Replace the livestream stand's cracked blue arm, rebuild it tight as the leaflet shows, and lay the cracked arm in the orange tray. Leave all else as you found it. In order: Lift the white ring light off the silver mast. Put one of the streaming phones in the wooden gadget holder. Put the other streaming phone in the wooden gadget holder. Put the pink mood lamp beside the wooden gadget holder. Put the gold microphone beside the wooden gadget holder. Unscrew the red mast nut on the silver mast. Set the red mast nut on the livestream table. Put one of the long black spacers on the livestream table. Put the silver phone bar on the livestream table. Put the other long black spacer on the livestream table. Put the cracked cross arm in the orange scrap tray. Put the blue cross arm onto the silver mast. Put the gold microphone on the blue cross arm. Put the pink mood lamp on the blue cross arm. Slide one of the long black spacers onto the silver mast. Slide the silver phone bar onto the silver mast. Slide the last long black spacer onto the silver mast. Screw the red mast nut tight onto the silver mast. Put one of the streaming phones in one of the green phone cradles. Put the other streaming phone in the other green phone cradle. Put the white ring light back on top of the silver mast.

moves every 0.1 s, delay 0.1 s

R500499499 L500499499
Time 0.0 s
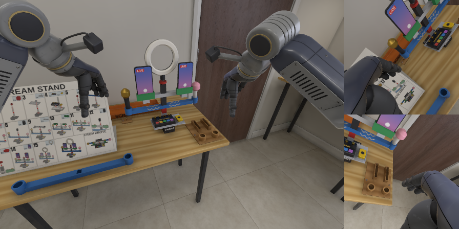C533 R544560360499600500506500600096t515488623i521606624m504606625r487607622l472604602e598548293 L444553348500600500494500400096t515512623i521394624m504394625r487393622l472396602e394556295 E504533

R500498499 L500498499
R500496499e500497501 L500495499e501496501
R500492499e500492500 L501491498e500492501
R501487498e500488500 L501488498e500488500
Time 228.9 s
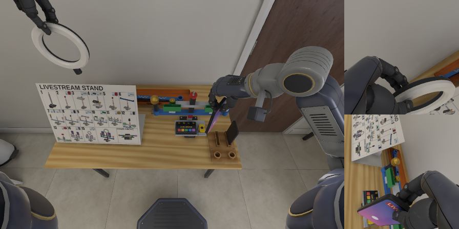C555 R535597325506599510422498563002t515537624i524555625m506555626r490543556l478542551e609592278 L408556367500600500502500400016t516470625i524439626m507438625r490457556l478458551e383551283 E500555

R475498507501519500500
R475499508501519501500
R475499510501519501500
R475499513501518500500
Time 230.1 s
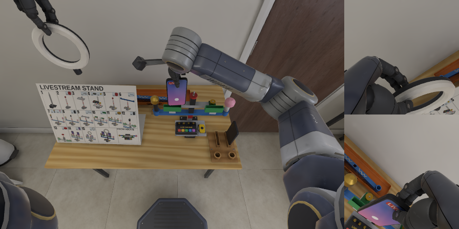C555 R502598355510599504494497600002t515537624i524555625m506555626r490543556l478542551e571575314 L408557367500600500502500400016t516470625i524439626m507438625r490457556l478458551e383551282 E500555

R497521512
R501516502
R503508499500500501500
Lt504471489i496519492
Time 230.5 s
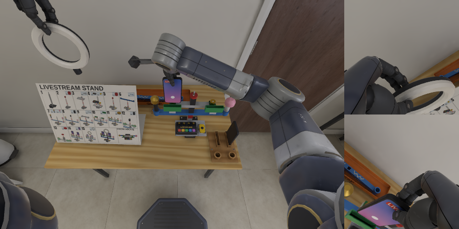C555 R499606362511599504501496600002t515537624i524555625m506555626r490543556l478542551e567578315 L408556367500600500502500400016t516470625i524439626m507438625r490457556l478458551e384551282 E500555

hold
hold
hold
hold
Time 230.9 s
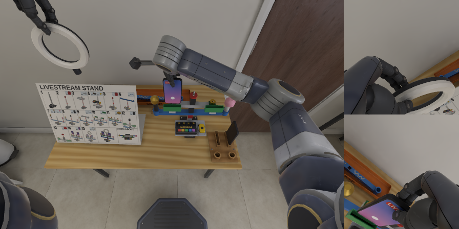C555 R499607363510599503501497600002t515537624i524555625m506555626r490543556l478542551e567578314 L408556367500600500502500400016t516470625i524439626m507438625r490457556l478458551e383551282 E500555

R502499497
hold
hold
hold
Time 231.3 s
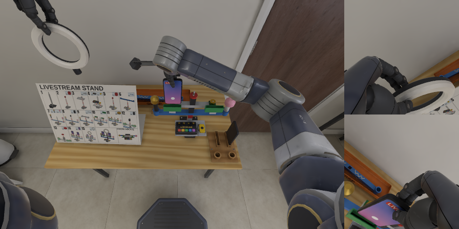C555 R499607362510599503501497600002t515537624i524555625m506555626r490543556l478542551e567578314 L408556367500600500502500400016t516470625i524439626m507438625r490457556l478458551e383551282 E500555

R501502499500499501500
R501505499499499502500
R501506499
R501505499
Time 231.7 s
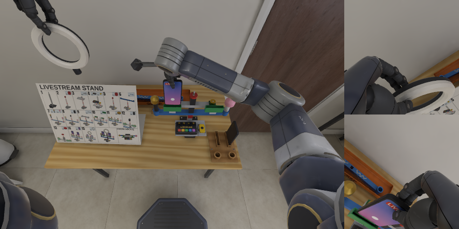C555 R499609362509600502500498600002t515537624i524555625m506555626r490543556l478542551e568579314 L408556367500600500502500400016t516470625i524439626m507438625r490457556l478458551e383551282 E500555

R501505498
R501504498
R501505499
R501507499
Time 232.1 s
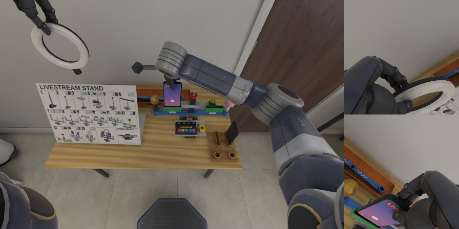C555 R499611362508600502500498600002t515537624i524555625m506555626r490543556l478542551e568581313 L408556367500600500502500400016t516470625i524439626m507438625r490457556l478458551e383551282 E500555

R501510499t509551464i493471483m498473482
R501511498
R502510498
R502508499e502501499
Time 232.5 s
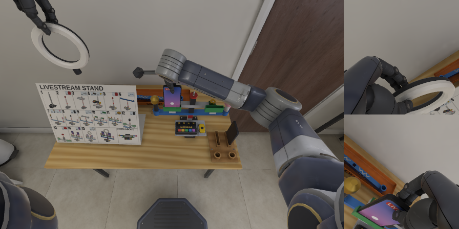C555 R499616362508600502500498600002t515537624i524555625m506555626r490543556l478542551e568584312 L408556367500600500502500400016t516470625i524439626m507438625r490457556l478458551e383551282 E500555

R501504499
hold
hold
Rt504530486i496485493m499485492
Rt500501500i500499500m500499500
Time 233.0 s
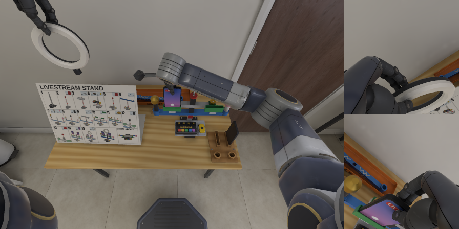C555 R499618362508600502500498600002t515537624i524555625m506555626r490543556l478542551e569584312 L408556367500600500502500400016t516470625i524439626m507438625r490457556l478458551e383551282 E500555

R501498498t500499500i501501500m500501500
R501496498t500498500i501503500m499503500
R501489499t500498499i500504499m500503499
R503479499500499500500t500494499i500508499m500508499r500499502l500499501
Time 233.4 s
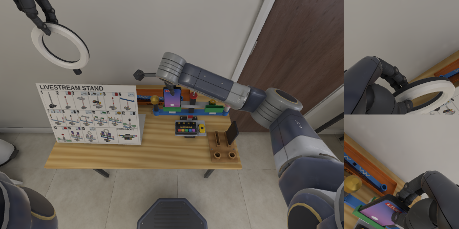C555 R499617362508600502500498600008t515534625i524557626m506557626r490543556l478542551e569584312 L408557367500600500502500400016t516470625i524439626m507438625r490457556l478458551e383551282 E500555

R509470497500495500500t500488499i500513500m500513499r500497503l501497503
R518467494499490500500t500490500i500510501r500498506l501498505
R532474491500483500500r500499504e536492490
R542485489500477499500l500500502
